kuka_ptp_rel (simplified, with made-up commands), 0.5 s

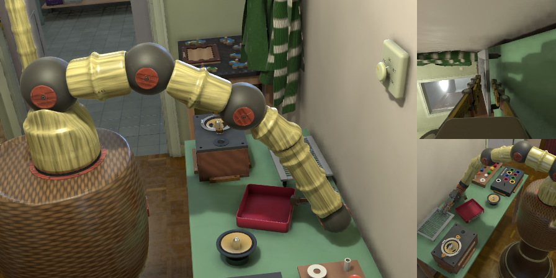R joints 11 84 24 44 81 83 -61, 710 141 39, 11 98 -18, -3 -18 -98, 27. Torso joints 371. Base. Camera 187 -1089 956, 15 85 -50, 97 -22 -7

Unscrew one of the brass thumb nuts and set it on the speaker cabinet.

PTP_REL {A1 4.20, A2 -2.62, A3 0.40, A4 1.67, A5 -4.19, A6 1.24, A7 0.83}
